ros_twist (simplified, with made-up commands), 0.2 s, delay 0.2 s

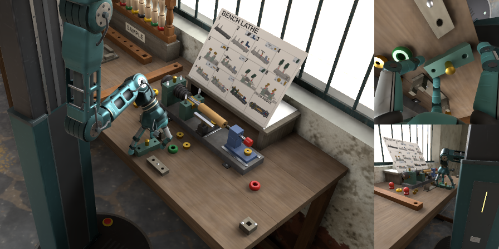R 139 225 22, 0 0 -100, -99 -17 0, 95, tips 0 -37 152, 81 47 148, -32 19 153. Base. Camera 812 -753 1093, -37 68 -64, 84 53 7

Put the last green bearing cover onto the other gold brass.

twist: {linear: {x: 0.000, y: 0.000, z: 0.000}, angular: {x: 0.00, y: 0.00, z: 0.00}}
gripper: {position: 0.095}
thumb: {thumb_x: 0.000, thumb_y: 0.000, thumb_z: 0.000}
index: {index_x: 0.000, index_y: 0.000, index_z: 0.000}
middle: {middle_x: 0.000, middle_y: 0.000, middle_z: 0.000}
cmd_vel: {linear: {x: 0.000, y: 0.000}, angular: {z: 0.00}}
